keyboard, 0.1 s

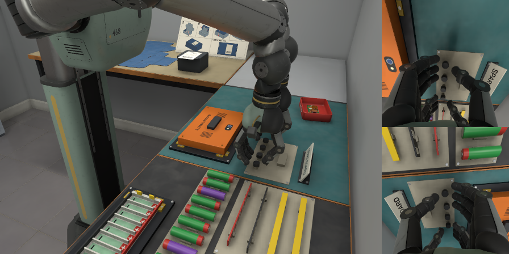R 160 426 586, -2 100 1, -91 -2 41, 25, tips 0 -22 145, 23 21 146, 0 21 146, -23 21 146. L 210 426 694, -2 100 1, 91 3 -42, 25, tips 0 22 145, 23 -20 147, 0 -21 147, -23 -20 147. Base. Camera 467, -1 50 86, 100 1 0

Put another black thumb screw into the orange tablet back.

R> f3 L> f2 s1
